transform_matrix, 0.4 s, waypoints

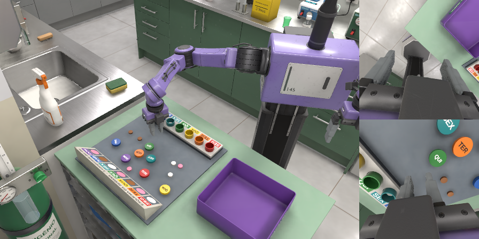R 314 -582 964, -1 0 -100, 63 -77 -1, 27. L 487 44 1206, 0 0 -100, 0 -100 0, 94. Base. Camera 1192 -340 1845, -73 -12 -67, -17 98 1
right matrix: 0.774 0.632 -0.015 0.314 0.632 -0.775 -0.002 -0.582 -0.012 -0.008 -1.000 0.964; gripper: 0.027
left matrix: 1.000 0.000 0.002 0.487 0.000 -1.000 0.000 0.044 0.002 0.000 -1.000 1.206; gripper: 0.094
base: 0.000 0.000 0.000

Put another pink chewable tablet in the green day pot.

right matrix: 0.981 0.192 -0.010 0.410 0.192 -0.981 -0.003 -0.622 -0.010 0.002 -1.000 0.964
left matrix: 1.000 0.000 0.001 0.487 0.000 -1.000 0.000 0.044 0.001 0.000 -1.000 1.206
